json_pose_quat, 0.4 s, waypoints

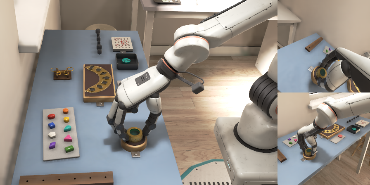R 518 154 47, 0 -1 -100, 99 17 0, 39, tips 21 34 176, 34 94 178, 9 95 178, -14 57 92, -30 55 84. Base. Camera 596 865 684, -9 -81 -57, -100 6 8
{"arm": {"position": [0.518, 0.154, 0.047], "rotation": [0.002, 0.645, 0.764, -0.003], "gripper": 0.039, "thumb": [0.021, 0.034, 0.176], "index": [0.034, 0.094, 0.178], "middle": [0.009, 0.095, 0.178], "ring": [-0.014, 0.057, 0.092], "little": [-0.030, 0.055, 0.084]}, "base": [0.000, 0.000, 0.000]}

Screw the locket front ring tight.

{"arm": {"position": [0.518, 0.153, 0.048], "rotation": [0.000, 0.739, 0.674, -0.003], "gripper": 0.023, "thumb": [0.025, 0.074, 0.163], "index": [0.031, 0.073, 0.172], "middle": [0.008, 0.076, 0.170], "ring": [-0.014, 0.057, 0.086], "little": [-0.029, 0.057, 0.078]}, "base": [-0.001, 0.000, 0.000]}
